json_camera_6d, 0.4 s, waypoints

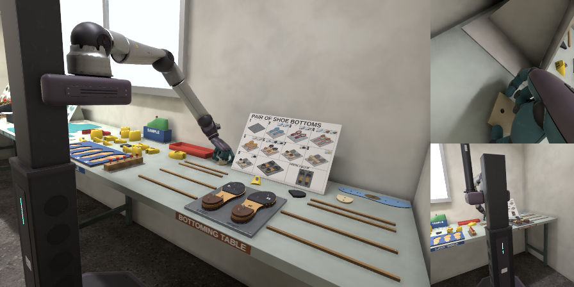R 38 100 1244, -8 97 23, 88 18 -44, 30, tips 16 16 108, 16 78 108, 7 44 64, -10 41 57, -21 40 52. Base. Camera 378, 7 -97 -23
{"arm": {"position": [0.038, 0.100, 1.244], "rotation": [0.471, -0.163, 0.867, 0.879, 0.175, -0.444], "gripper": 0.030, "thumb": [0.016, 0.016, 0.108], "index": [0.016, 0.078, 0.108], "middle": [0.007, 0.044, 0.064], "ring": [-0.010, 0.041, 0.057], "little": [-0.021, 0.040, 0.052]}, "base": [0.000, 0.000, 0.000]}

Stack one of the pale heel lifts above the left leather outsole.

{"arm": {"position": [0.042, 0.056, 1.230], "rotation": [0.471, -0.163, 0.867, 0.879, 0.176, -0.444], "gripper": 0.015, "thumb": [0.016, 0.021, 0.107], "index": [0.016, 0.072, 0.107], "middle": [0.007, 0.045, 0.063], "ring": [-0.010, 0.042, 0.056], "little": [-0.021, 0.041, 0.051]}, "base": [0.000, 0.000, 0.000]}
